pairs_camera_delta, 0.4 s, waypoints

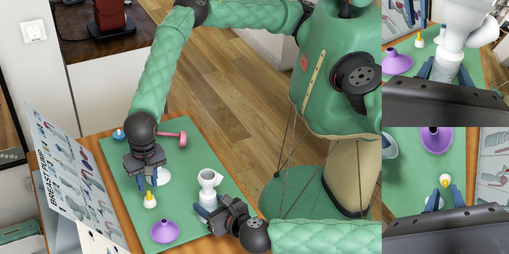R -124 163 1297, 2 77 63, -89 31 -34, 30. L 43 212 1277, -57 -27 78, 80 -39 45, 54. Camera 1041, -2 -77 -64

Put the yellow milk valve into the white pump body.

R: position x=+1 y=+20 z=+18 | L: position x=+0 y=+0 z=+0 rotation rx=+0.1 ry=+0.0 rz=+0.0 grip=-10
